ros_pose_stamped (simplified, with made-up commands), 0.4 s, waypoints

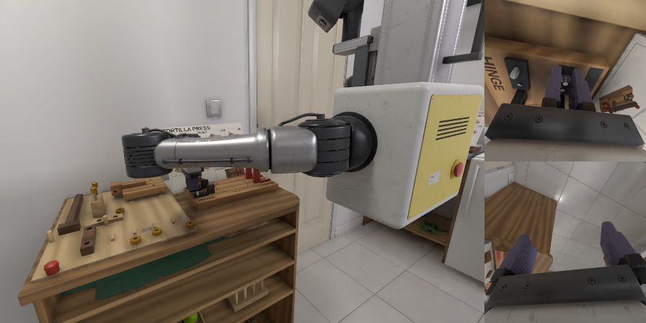R 388 -385 268, 0 0 -100, -82 -57 0, 94. L 548 351 52, 0 0 -100, 100 -1 0, 15. Base. Camera -252 589 367, 83 -49 -26, -51 -86 -2
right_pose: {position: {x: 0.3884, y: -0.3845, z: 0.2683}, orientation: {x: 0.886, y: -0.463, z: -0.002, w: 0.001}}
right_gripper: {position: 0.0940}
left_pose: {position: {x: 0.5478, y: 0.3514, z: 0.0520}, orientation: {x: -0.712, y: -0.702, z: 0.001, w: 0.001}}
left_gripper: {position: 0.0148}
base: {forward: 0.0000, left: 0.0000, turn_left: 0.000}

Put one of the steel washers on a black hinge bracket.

right_pose: {position: {x: 0.3884, y: -0.3845, z: 0.2690}, orientation: {x: 0.888, y: -0.459, z: 0.000, w: 0.000}}
left_pose: {position: {x: 0.5481, y: 0.3515, z: 0.0517}, orientation: {x: -0.713, y: -0.701, z: 0.000, w: 0.003}}
left_gripper: {position: 0.0298}
